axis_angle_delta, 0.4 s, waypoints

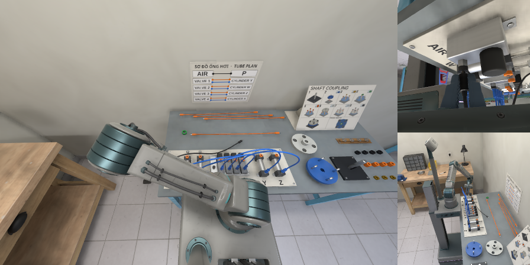R 266 301 88, -30 -67 -68, 91 -40 0, 12. Base. Head 0 54. Camera -5 150 760, 58 0 -81, 0 -100 0

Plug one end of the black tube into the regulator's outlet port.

position: 0.0 -0.1 -1.8; rotation: 0.82 -0.57 -0.08 0.6; gripper: 0.0
base: 0.0 0.0 0.0
